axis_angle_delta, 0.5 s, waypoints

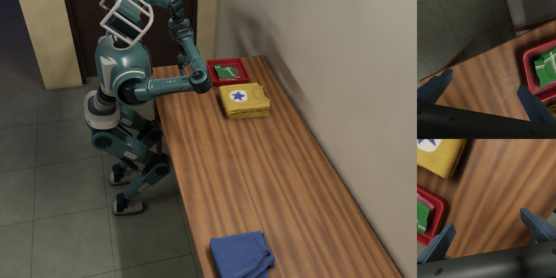R 356 -41 185, 18 -1 -98, -78 -61 -14, 110. L 374 271 182, 17 1 -98, 81 -57 14, 110. Base. Camera -31 -1667 1384, 21 67 -71, 97 -25 5

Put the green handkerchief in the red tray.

done
